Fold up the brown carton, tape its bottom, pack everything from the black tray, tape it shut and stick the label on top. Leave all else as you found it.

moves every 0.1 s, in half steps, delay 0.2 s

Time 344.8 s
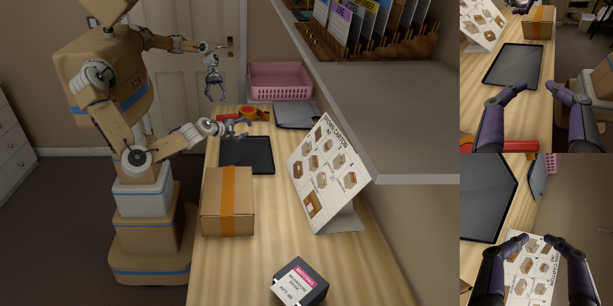C537 R514667508574537555530407522024t500479646i500520647e420646431 L479671590513558419401500485030t500523646i500477647e420625669

B500494500
B500487500
B501480500
B502474500
B502467500
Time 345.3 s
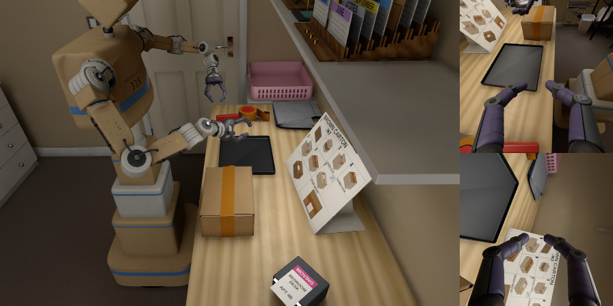C537 R514667505574537555530407522024t500479646i500520647e420646426 L479671587513557419401500485030t500523646i500477647e420625664

B501460500
B502454500
B502449499
B502445499
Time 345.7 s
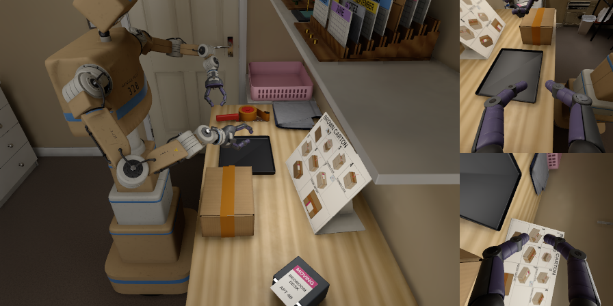C537 R514667490574537555530407522024t500479646i500520647e420646410 L480671572512557419401500485030t500523646i500477647e421625648

B503440500
B503435500
B503433499
B503430499
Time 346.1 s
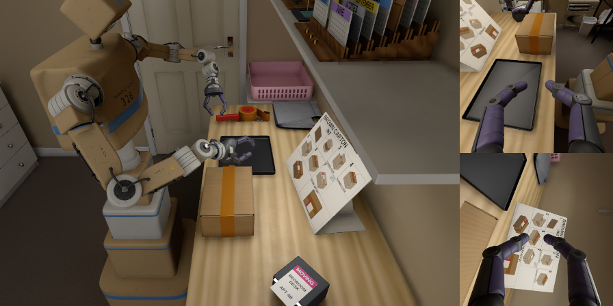C537 R515667466574537555530407522024t500479646i500520647e421646384 L480671547512557419401500485030t500523646i500477647e421625623

B503426500
B503426500
B503424499
B503424499
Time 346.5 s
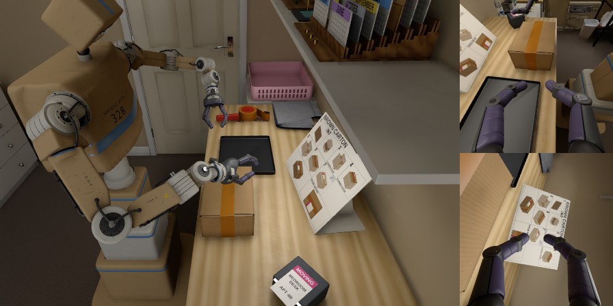C537 R515667436575537555530407522024t500479646i500520647e421646355 L481671517512558419401500485030t500523646i500477647e422625593

B503427500
B503427500
B503428499
B503430499
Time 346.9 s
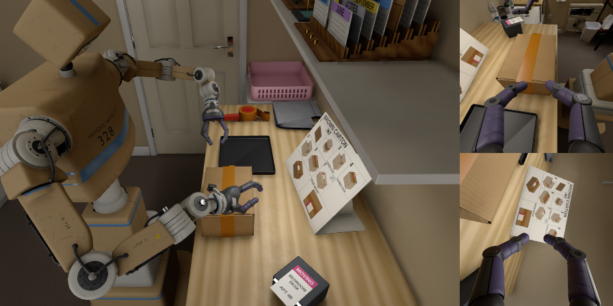C537 R516667404575537555530407522024t500479646i500520647e422646323 L482671486512558419401500485030t500523646i500477647e423625561

B503433500
B503437500
B503441500
B502446499
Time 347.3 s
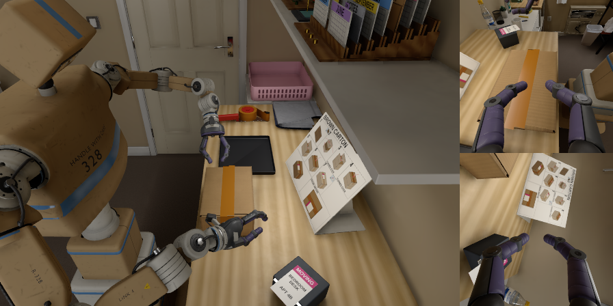C537 R517667375575537555530407522024t500479646i500520647e422646295 L482671457512558419401500485030t500523646i500477647e424625533

B502453499
B502459500
B501465500
B501471500
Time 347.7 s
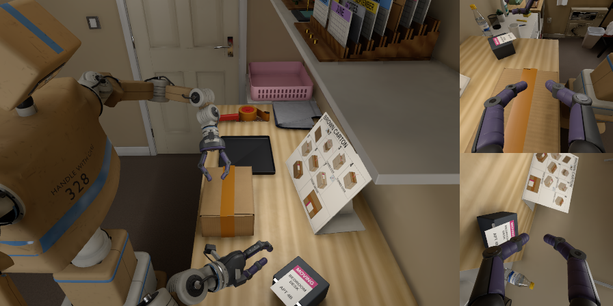C537 R517667353575537555530407522024t500479646i500520647e422646274 L483671434512558419401500486030t500523646i500477647e424625512

B501478500
B501484500
B500492500
hold
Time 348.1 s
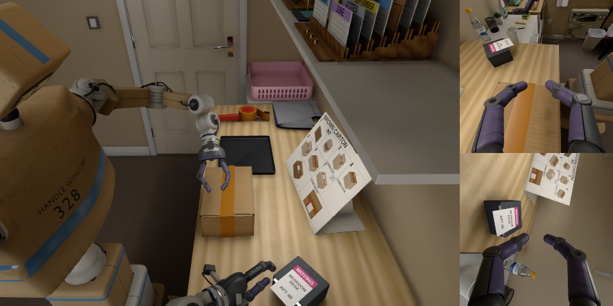C537 R517667341575537555530407522024t500479646i500520647e423646264 L483671423512558419401500486030t500523646i500477647e424625502

hold
hold
hold
hold
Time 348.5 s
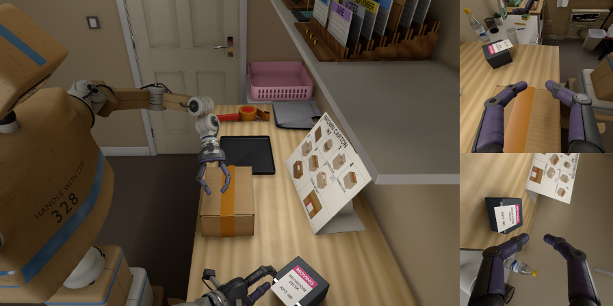C537 R517667341575537555530407522024t500479646i500520647e422646264 L483671422512557419401500486030t500523646i500477647e424625502

hold
hold
R498512500
R498534500
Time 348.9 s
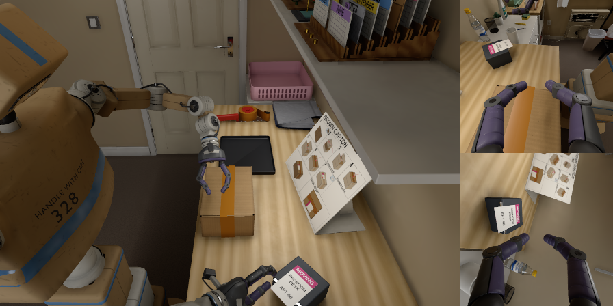C537 R517667340575537555530407522024t500479646i500520647e422646264 L483671422512558419401500486030t500523646i500477647e424625502

R500564500
R500586498
R500600498500498500500
R500594498
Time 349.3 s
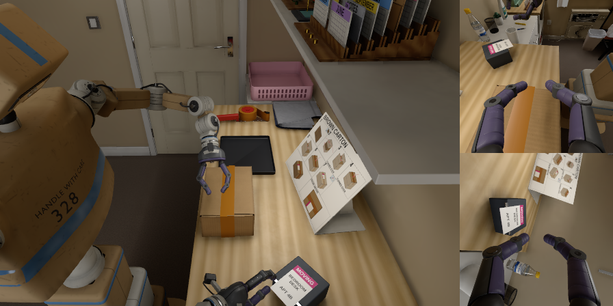C537 R517677341575537555530407522024t500479646i500520647e420651267 L483671422512558419401500486030t500523646i500477647e424625502

R500572500
R498546498
R498522498
hold
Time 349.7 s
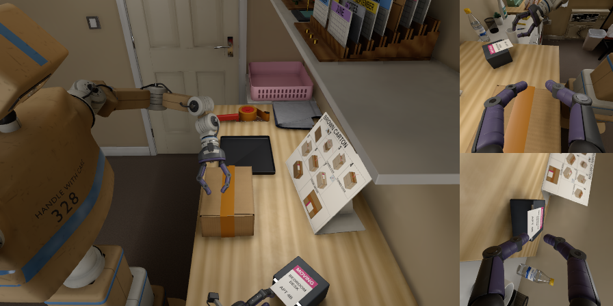C537 R518695341574537556530407522024t500479646i500520647e419655273 L483671422512558419401500485030t500523646i500477647e424625502

hold
hold
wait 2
R498496498
hold
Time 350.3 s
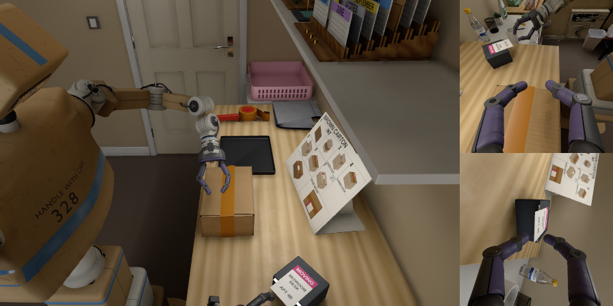C537 R518697341574537556530407522024t500479646i500520647e419655273 L483671422512557419401500486030t500523646i500477647e424625502

R498496498
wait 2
R508504508
R520510518
R535516527
R541518531
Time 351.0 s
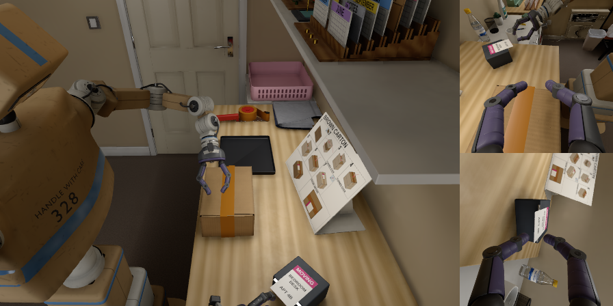C537 R521699343574537556530407522024t500479646i500520647e421655276 L483671422512558419401500485030t500523646i500477647e424625502

R537512529
R527506523
R516500514
R510498508
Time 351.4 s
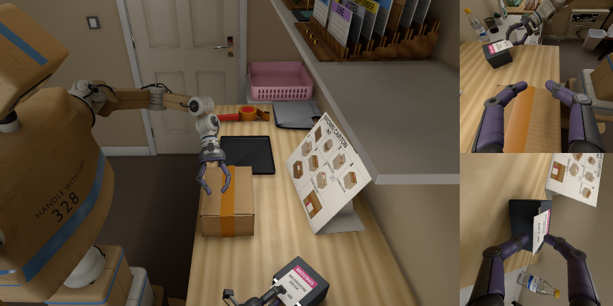C537 R529702349574537556530407522024t500479646i500520647e429654286 L483671422512558419401500486030t500523646i500477647e424625502

hold
hold
hold
hold
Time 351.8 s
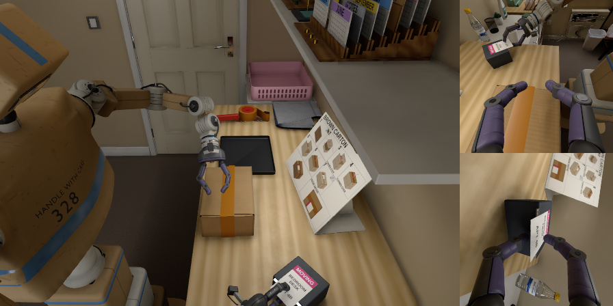C537 R530702350574537556530407522024t500479646i500520647e430654288 L483671422512557419401500486030t500523646i500477647e424625502

hold
Rt500505500i500495500
hold
Rt500505500i500494500
Rt500505500i500494500
Rt500505500i500494500
Rt500505500i500494500
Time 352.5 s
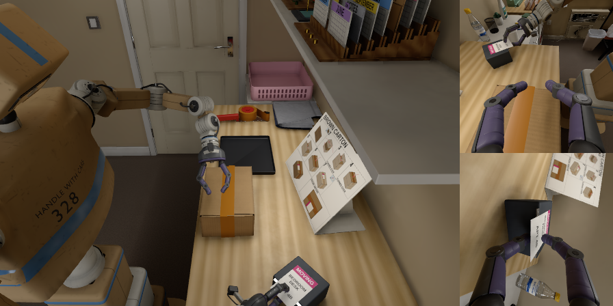C537 R530702350574537556530407522013t500485646i500515647e430654288 L483671422512557419401500486030t500523646i500477647e424625502

Rt500505500i500494500
Rt500505500i500494500
Rt500501500i500498499
Rt500510495i500484492
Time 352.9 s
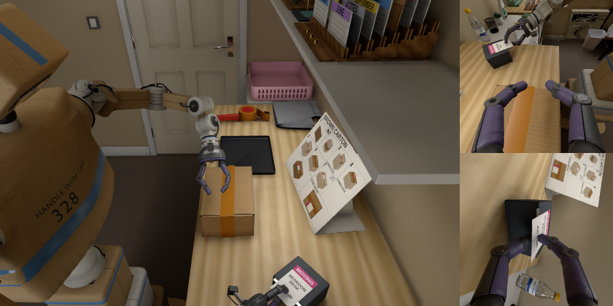C537 R530702350574537556530407522000t500491646i500508647e430654288 L483671422512557419401500486030t500523646i500477647e424625502

Rt500520489i500471482
Rt500526484i500463473
hold
Ri500463474
